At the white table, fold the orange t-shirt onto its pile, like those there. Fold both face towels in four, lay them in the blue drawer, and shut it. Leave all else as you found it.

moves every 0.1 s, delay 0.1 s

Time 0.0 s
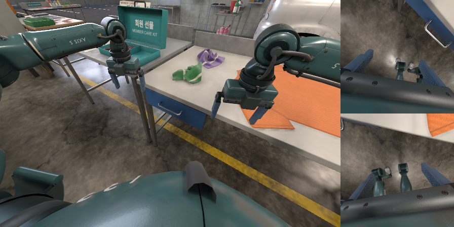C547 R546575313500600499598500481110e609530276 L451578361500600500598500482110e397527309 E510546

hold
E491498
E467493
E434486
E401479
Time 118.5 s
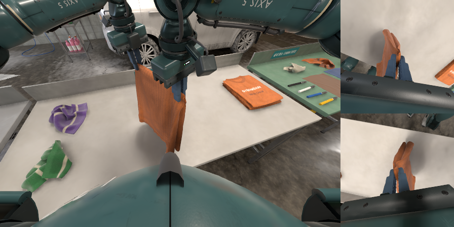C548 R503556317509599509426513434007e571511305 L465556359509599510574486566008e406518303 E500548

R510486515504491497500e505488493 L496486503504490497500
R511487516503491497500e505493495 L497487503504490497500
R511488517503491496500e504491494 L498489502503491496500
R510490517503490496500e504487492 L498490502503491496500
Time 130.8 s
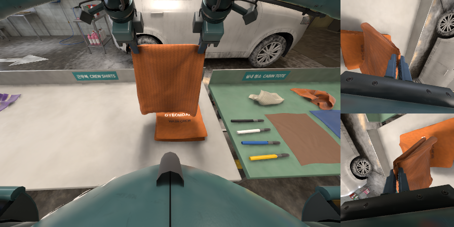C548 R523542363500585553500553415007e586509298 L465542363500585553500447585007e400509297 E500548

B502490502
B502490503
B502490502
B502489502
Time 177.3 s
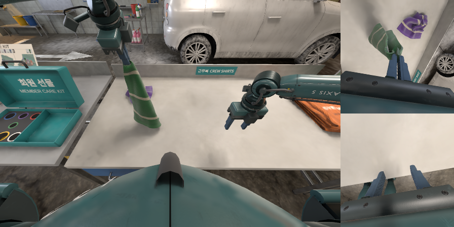C548 R564606323500600500600500502060e617527276 L457548354500593537500463593004e395504291 E500548

hold
hold
hold
hold
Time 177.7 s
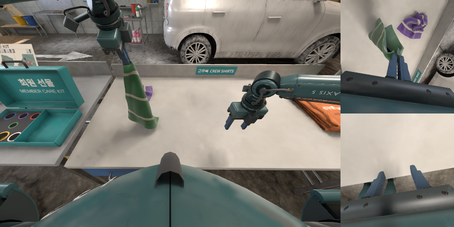C548 R564606323500600500600500502060e617527276 L457548354500593537500463593004e395504291 E500548

hold
hold
hold
hold
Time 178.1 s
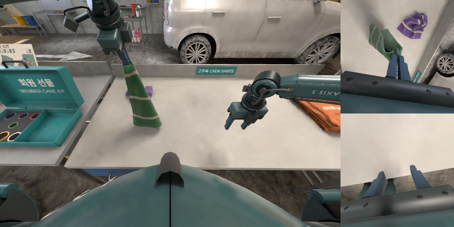C548 R564606323500600500600500502060e617527276 L457549354500593537500463593004e395504291 E500548

hold
hold
hold
hold
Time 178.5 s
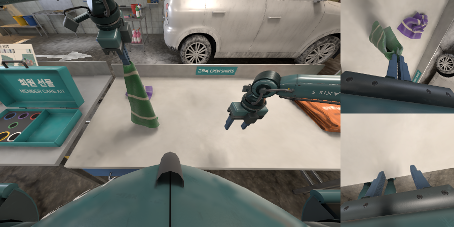C548 R564606323500600500600500502060e617527276 L457549354500593537500463593004e395505291 E500548

hold
hold
hold
hold
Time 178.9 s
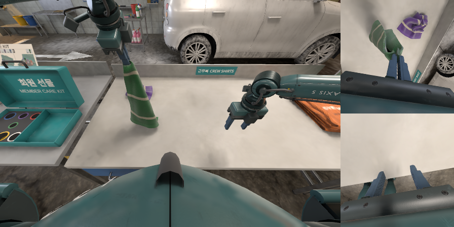C548 R564606323500600500600500502060e617527276 L457549354500593537500463593004e395504291 E500548

hold
hold
hold
hold
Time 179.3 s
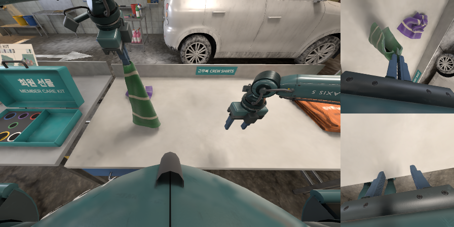C548 R564606323500600500600500502060e617527276 L457548354500593537500463593004e395504291 E500548

hold
hold
hold
hold
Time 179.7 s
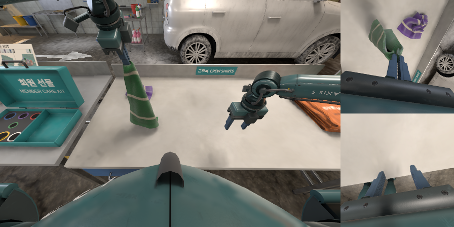C548 R564606323500600500600500502060e617527276 L457548354500593537500463593004e395504291 E500548

hold
hold
hold
hold
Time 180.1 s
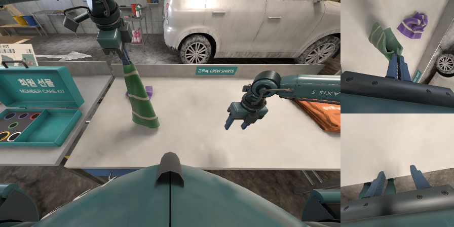C548 R564606323500600500600500502060e617527276 L457549354500593537500463593004e395504291 E500548

hold
hold
hold
hold
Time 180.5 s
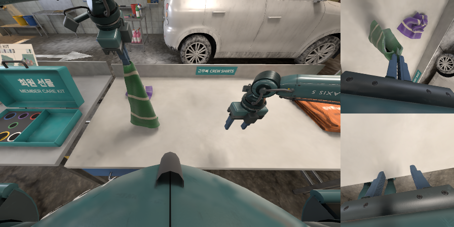C548 R564606323500600500600500502060e617527276 L457549354500593537500463593004e395504291 E500548

hold
hold
hold
hold
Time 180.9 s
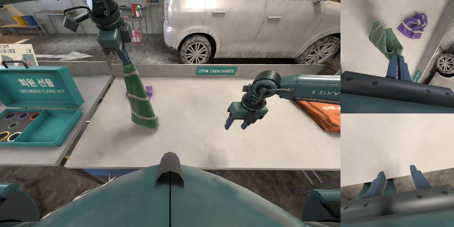C548 R564606323500600500600500502060e617527276 L457549354500593537500463593004e395504291 E500548

hold
hold
hold
hold
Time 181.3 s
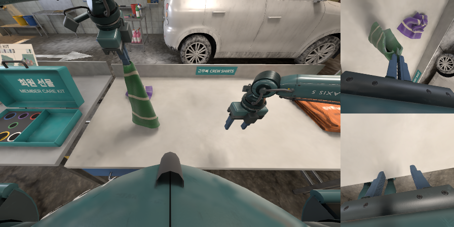C548 R564606323500600500600500502060e617527276 L457549354500593537500463593004e395504291 E500548

hold
hold
hold
hold
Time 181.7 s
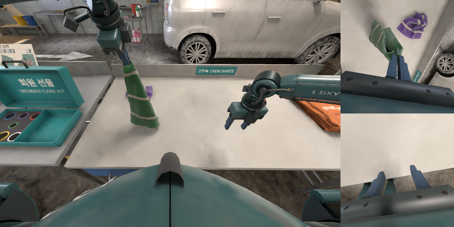C548 R564606323500600500600500502060e617527276 L457549354500593537500463593004e395504291 E500548

hold
hold
hold
hold
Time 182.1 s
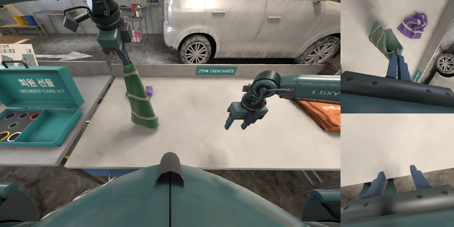C548 R564606323500600500600500502060e617527276 L457548354500593537500463593004e395504291 E500548

hold
hold
hold
hold
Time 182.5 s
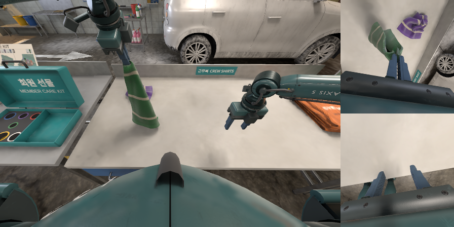C548 R564606323500600500600500502060e617527276 L457549354500593537500463593004e395504291 E500548

hold
hold
hold
hold
hold
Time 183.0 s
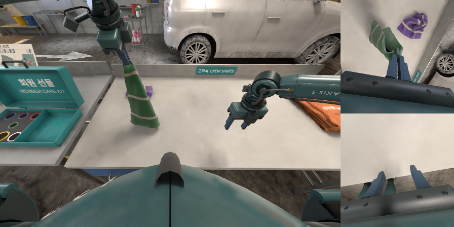C548 R564606323500600500600500502060e617527276 L457549354500593537500463593004e395504291 E500548

R500500500500503501500 L501497500500498499500
R499499500500506502500 L502494500500495498500
R499499501500509503500 L503491501500493497500
R498499501500511503500 L504489501500491496500
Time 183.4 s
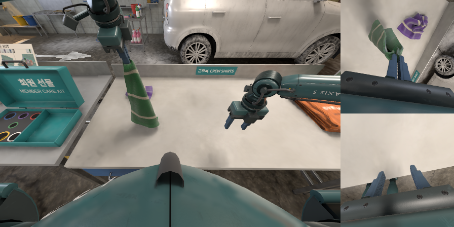C548 R564605323498600500600502496060e618528275 L457547354500593537494463593004e395504291 E500548

R498498501500513503500 L504487501500489496500
R497498501500514504500 L504486501500488496500e508490499
R497498501500515505500 L505486502500487495500e508490499
R497498502500515505500 L506487502500487495500
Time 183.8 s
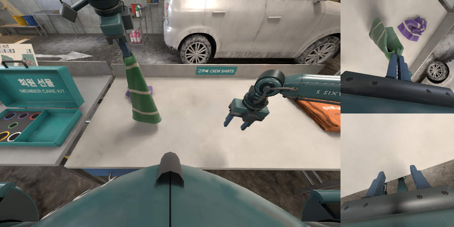C548 R563605324493600501597507476060e619528274 L459541354500593536477464591004e398501291 E500548

R497498502500515504500 L505488501500487495500
R497499502500515504500 L505489501500487495500
R496499502500515504500 L505489501499487495500
R496498503500514504500 L506490502499488495500
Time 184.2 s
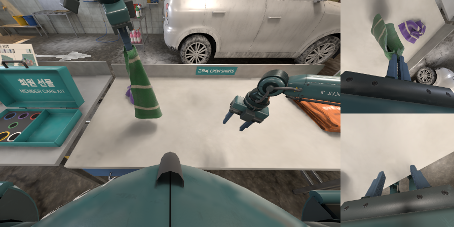C548 R562604324487599504588513455060e620529272 L462536355499593536457467584004e401498291 E500548

R496498503500514505500 L506490502500488495500
R497499503500515505500 L505491501500487495500
R496499502500515504500e501499498 L506492501500487495500
R496499503500515504500e501498498 L506493501500487495500
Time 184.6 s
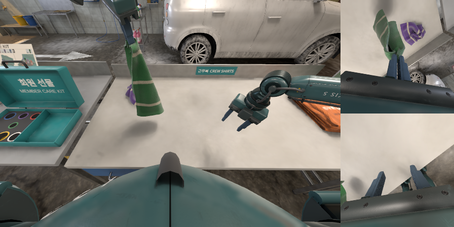C548 R560604326482598507575518436060e621530271 L464532355500594535440472575004e405496292 E500548

R496499503501515504500e502499496 L505494502500487495500
R496499503500514505500 L506495502499488495500
R496499503499513506500 L507496501499487495500
R496500503499513507500 L506497501500486495500
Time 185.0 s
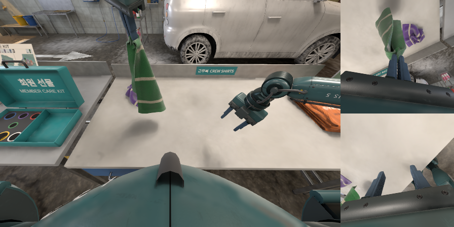C548 R558603327477597512558523422060e621530269 L467530356500594534425478562004e408495292 E500548

R494500503499512508500 L506498502500486495500
R493499503499511509500 L507498502500486495500
R494499503498511509500 L507498502499485495500
R494499503498511510500 L508498501499485495500
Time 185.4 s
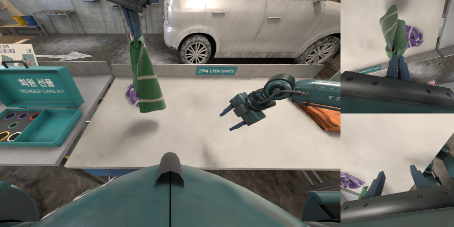C548 R556603328468594515539527412060e622531268 L470529357500594534412484545004e411494293 E500548

R493499504498511510500 L508498501500485495500
R493499505498511509500 L508498502500485495500
R493499505498511509500 L507498502500486495500e509495500
R493499505499511509500 L507499502500486495500e509495500
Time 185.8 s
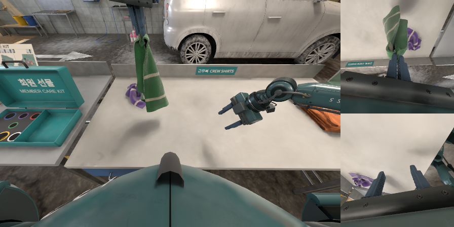C548 R553603330458589518520529406060e623533266 L473528357499595533403491524004e415492294 E500548

R492499504499511509500 L508498502500485495500e509496501
R492499504498511510500 L508498501499485494500e509498502
R492499505498511510500 L507499501499485494500
R493498505498512509500 L506499502500485495500
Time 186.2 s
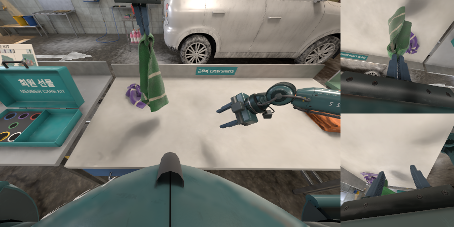C548 R549602332450583524500528404060e624534265 L476528358500595532400499502004e419491294 E500548

R492498505498511509500 L507499501500486495500
R492498505499511510500 L507500500500486495500
R492499505499510510500 L505500500499485495500
R492499505499508510500 L504499500499485495500
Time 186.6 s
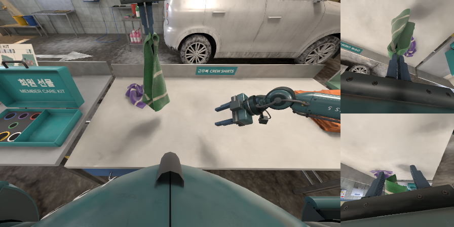C548 R546602334443576531480524405060e624536264 L479528358500595531402506481004e422490294 E500548

R491498505499506510500 L505499501499485495500
R491498505499505510500 L505500501500485495500
R491498505500504510500 L504501500500485496500
R491499504500504511500 L504500500499485496500
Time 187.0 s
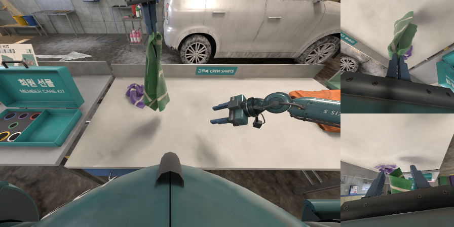C548 R542601337435567536468519407060e624538264 L481527359500595530410513459004e424490294 E500548

R491498504500504511500 L504499500499485496500
R491498505499504511500 L504500500499485495500
R490498505499504511500 L503500500500485495500
R490498505500504510500 L503500500500486495500
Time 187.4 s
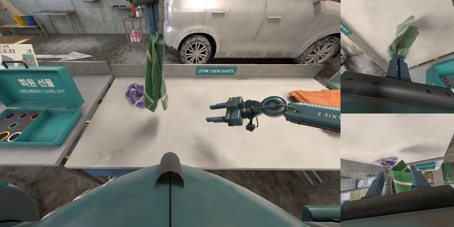C548 R538600339427556539460512409060e624541264 L483527359500596529422518440004e427490295 E500548

R489498505500503510500 L503499499499486496500
R489497505500503511500 L503499500499485496500
R490498505500504510500 L503500500500486496500
R492498504499504509500 L502500500500488496500
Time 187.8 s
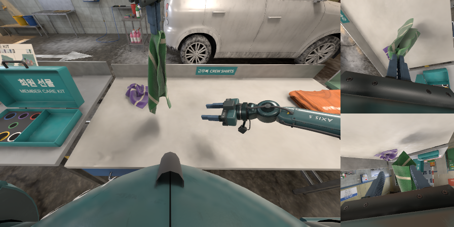C548 R534599341422545544454505412060e623547265 L484527359500596528438522424004e428489294 E500548

R493498503500502507500 L501500500499490497500
R495499502500502505500 L501500500499492498500
L501500500500496499500
R499499501500500501500
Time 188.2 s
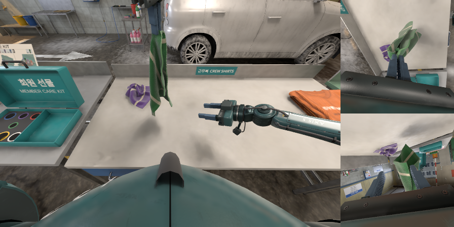C548 R531599342420538546450500413060e622552265 L485527359500596527450523417004e429489294 E500548

hold
hold
hold
hold
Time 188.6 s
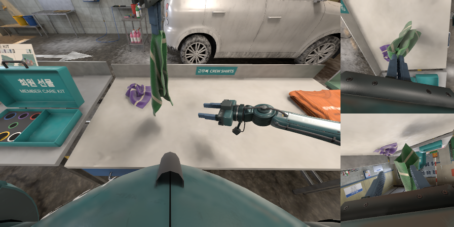C548 R531599342420537546450500413060e622553265 L485527359500596527450524417004e429489294 E500548

hold
hold
hold
hold
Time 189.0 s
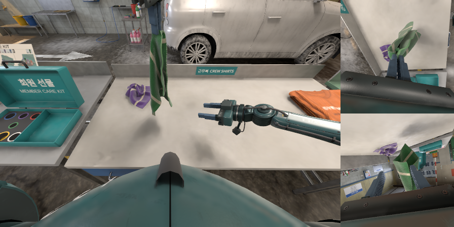C548 R531599342420537546450500413060e622553265 L485527359500596527450524417004e429489294 E500548

hold
hold
hold
hold
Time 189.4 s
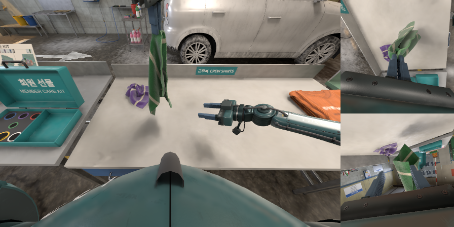C548 R531599342420537546450500413060e622553265 L485527359500596527450524417004e429489294 E500548

hold
R496500497500502500497
R491500494501505501493
R487499492501507502500
R484499491501509502495
